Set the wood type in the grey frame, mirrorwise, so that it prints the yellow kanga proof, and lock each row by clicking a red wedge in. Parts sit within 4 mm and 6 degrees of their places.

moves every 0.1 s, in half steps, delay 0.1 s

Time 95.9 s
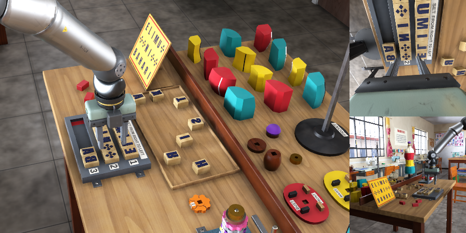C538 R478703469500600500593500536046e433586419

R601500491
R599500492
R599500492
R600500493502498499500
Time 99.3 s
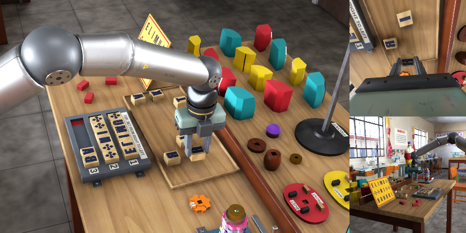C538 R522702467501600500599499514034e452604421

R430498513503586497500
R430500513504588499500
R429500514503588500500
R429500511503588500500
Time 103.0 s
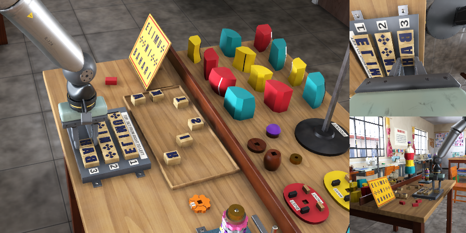C538 R454710478500600501406501465034e410580444

R497476505506500485500
R500492503
hold
hold
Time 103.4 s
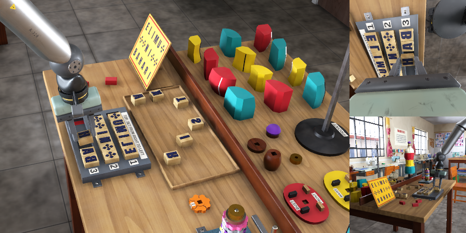C538 R454705479510599504407511465034e403577440

hold
R502518499
R500532497
R497530497
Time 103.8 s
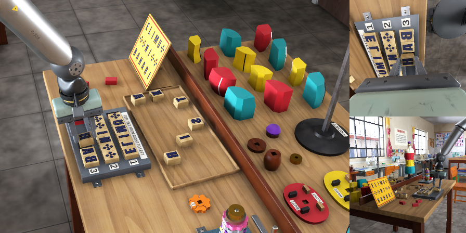C538 R454708479510599504407511465034e404577441

R496518495498500501500
R499514496496500511500
R502514496492500519500e539516504
R502512496494500515500e531512503
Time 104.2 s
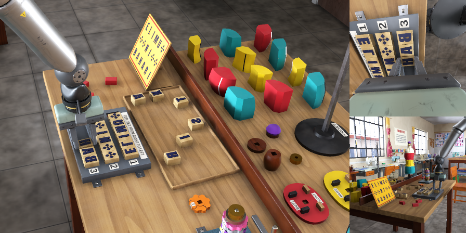C538 R454712478504600502406505465034e408580444

R502506496
hold
R502506496
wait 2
R500494497
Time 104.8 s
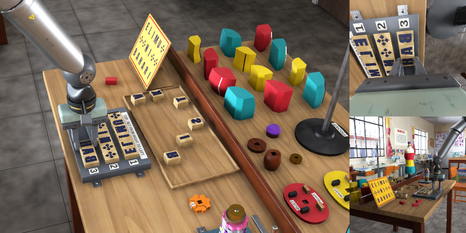C538 R454712478500600501406500465034e412581444

R500480500499500498500
R500464503504500489500
R498460504508500481500
R498474504506500485500
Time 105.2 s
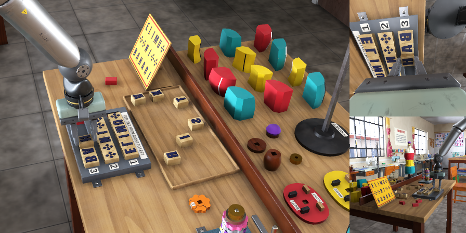C538 R454706478507600503407508465034e405577440

hold
hold
hold
R502518499
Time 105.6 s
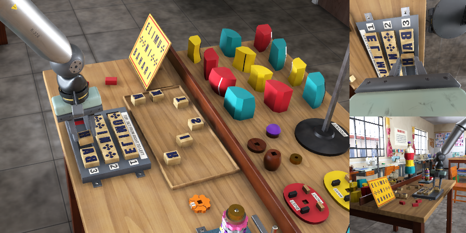C538 R454705479510599504407510465034e404577440

R502534499
R500530497
R496518495498500501500
R499514496496500511500
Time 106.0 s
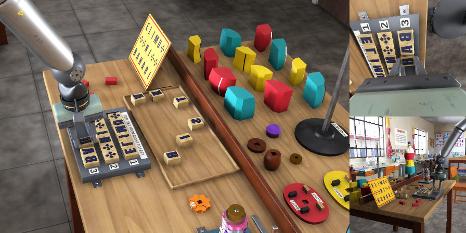C538 R454711478509600504407510465034e407579443

R503514497492500519500
R503510497494500515500
R502508496
hold
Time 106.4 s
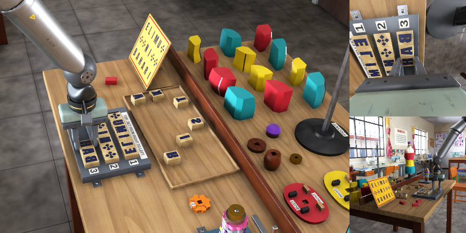C538 R454712478499600500406500465034e412581444

R502508496
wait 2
R500494497
R500480500500500497500
R500464503504500489500
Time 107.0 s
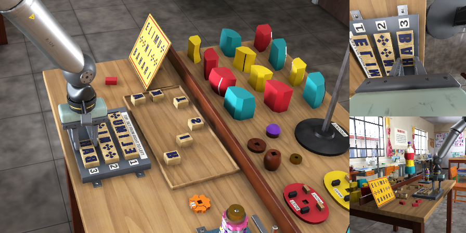C538 R454712478500600500406500465034e412581444

R500460503506500482500
R498474504504500486500
hold
hold
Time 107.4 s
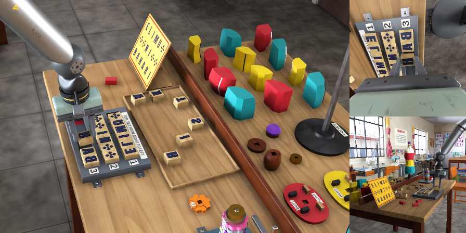C538 R454705479509600504407510465034e404577440

hold
R502518499
R502534499
R500530497502500499500
